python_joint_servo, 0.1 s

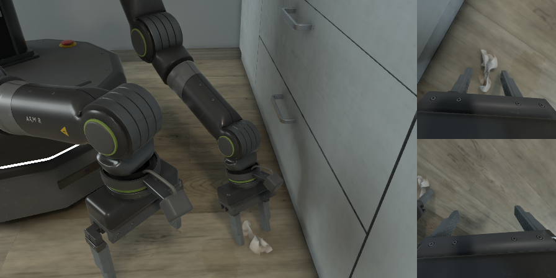R joints 36 -10 66 -6 -101 13, 577 -87 200, 0 0 -100, 0 -100 0, 110. L joints 31 -1 36 6 -47 -13, 605 161 25, 32 -10 -94, -30 -95 0, 57. Torso joints 147. Camera 854 -259 607, -54 61 -58, 75 66 0
right.servo_j([0.633, -0.177, 1.144, -0.101, -1.755, 0.230])
right.gripper.move(0.110)
left.servo_j([0.548, -0.016, 0.634, 0.100, -0.825, -0.222])
left.gripper.move(0.057)
torso.move(0.147)

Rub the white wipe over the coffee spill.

left.servo_j([0.446, -0.021, 0.915, 0.076, -1.010, -0.221])
left.gripper.move(0.097)
